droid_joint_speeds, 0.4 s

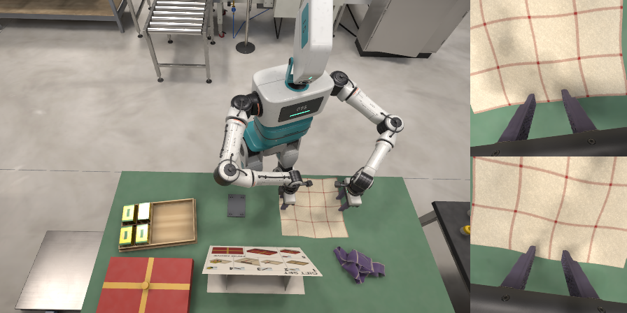R joints 84 34 -107 111 77 -73 11, 387 -126 824, 0 0 -100, 93 -37 0, 51. L joints 77 31 -95 86 -100 78 -54, 494 147 824, 0 0 -100, -93 37 0, 51. Torso joints 388. Base. Camera 747 -544 2017, -50 20 -84, 35 94 2

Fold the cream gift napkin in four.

[-0.06, -0.02, -0.02, -0.05, -0.05, 0.04, -0.01, 0.60, -0.05, -0.01, -0.02, -0.03, -0.04, -0.06, 0.01, 0.60, 0.000, 0.000, 0.000, 0.000]
